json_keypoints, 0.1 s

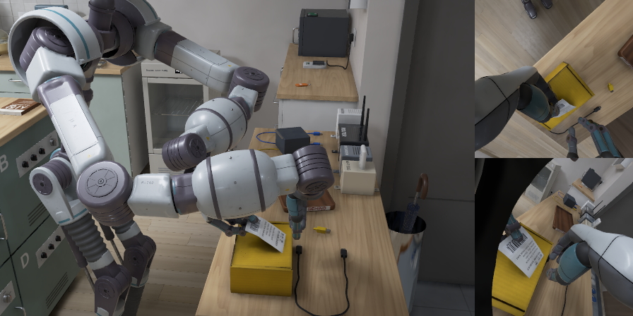R 737 -235 135, 0 0 -100, -22 97 0, 24, tips 22 35 153, 30 80 155, 6 80 154. L 618 -256 141, 91 9 -41, 42 -5 91, 0, tips 21 -48 153, 29 -64 154, 6 -65 153. Base. Camera 931 -1297 820, -29 86 -42, 95 31 0
{"right": {"points": [737.6, -235.6, 255.1, 742.4, -256.6, 135.0, 732.4, -213.5, 135.2], "thumb": [21.5, 35.4, 153.5], "index": [29.8, 79.8, 154.5], "middle": [5.9, 80.4, 154.5]}, "left": {"points": [508.9, -266.3, 190.5, 621.9, -256.1, 150.2, 613.5, -255.2, 132.0], "thumb": [21.4, -47.6, 152.7], "index": [29.4, -63.8, 153.6], "middle": [6.0, -64.7, 153.3]}, "base": [0.0, 0.0, 0.000]}

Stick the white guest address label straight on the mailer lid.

{"right": {"points": [736.5, -235.7, 254.6, 741.2, -256.8, 134.5, 731.2, -213.5, 134.7], "thumb": [21.3, 35.2, 153.5], "index": [29.7, 79.7, 154.6], "middle": [5.2, 80.2, 154.4]}, "left": {"points": [510.1, -267.0, 195.8, 622.0, -254.9, 152.9, 613.3, -255.2, 134.9], "thumb": [22.5, -56.3, 149.8], "index": [29.2, -58.1, 151.4], "middle": [6.3, -63.4, 153.1]}}
